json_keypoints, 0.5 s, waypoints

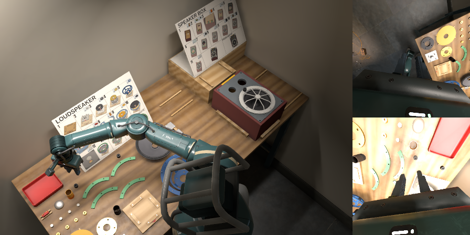R 619 -188 145, -2 -1 -100, 99 -12 -2, 31. L 409 271 311, 1 0 -100, 26 -97 0, 26. Base. Camera 73 382 1430, 11 -58 -81, -98 -18 0
{"right": {"points": [620.7, -186.6, 264.7, 593.7, -184.4, 145.1, 643.8, -190.7, 144.3]}, "left": {"points": [408.6, 271.1, 430.5, 415.4, 249.2, 310.5, 403.5, 293.3, 310.5]}, "base": [0.0, 0.0, 0.000]}

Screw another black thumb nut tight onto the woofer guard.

{"right": {"points": [641.5, -178.4, 164.9, 615.6, -174.2, 45.1, 665.4, -183.2, 44.7]}, "left": {"points": [408.7, 271.1, 430.5, 415.4, 249.1, 310.5, 403.5, 293.2, 310.5]}, "base": [-0.2, -0.1, 0.000]}
